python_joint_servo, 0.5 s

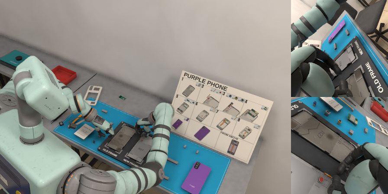R joints 58 15 -21 67 106 -119 -13, 524 -42 23, -17 -7 -98, -7 100 -5, 1, tips 15 29 91, 15 50 92, 6 36 62. L joints 70 60 -73 135 59 -52 45, 378 33 81, 16 -13 -98, -33 93 -18, 6, tips 15 -27 91, 15 -53 92, 5 -37 62. Torso joints 222. Base. Camera -193 -598 1053, 60 46 -66, 63 -77 4
right.servo_j([1.013, 0.256, -0.359, 1.173, 1.854, -2.078, -0.220])
right.gripper.move(0.001)
right.move_thumb(0.015, 0.029, 0.091)
right.move_index(0.015, 0.050, 0.092)
right.move_middle(0.006, 0.036, 0.062)
left.servo_j([1.215, 1.045, -1.267, 2.358, 1.031, -0.904, 0.777])
left.gripper.move(0.006)
left.move_thumb(0.015, -0.027, 0.091)
left.move_index(0.015, -0.053, 0.092)
left.move_middle(0.005, -0.037, 0.062)
torso.move(0.222)
base.move(0.000, 0.000, 0.000)

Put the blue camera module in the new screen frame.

right.servo_j([1.014, 0.256, -0.359, 1.170, 1.854, -2.078, -0.221])
right.move_thumb(0.014, 0.029, 0.091)
right.move_middle(0.006, 0.037, 0.062)
left.servo_j([0.829, 0.997, -0.751, 2.408, 1.500, -1.378, 0.598])
left.move_index(0.015, -0.053, 0.093)
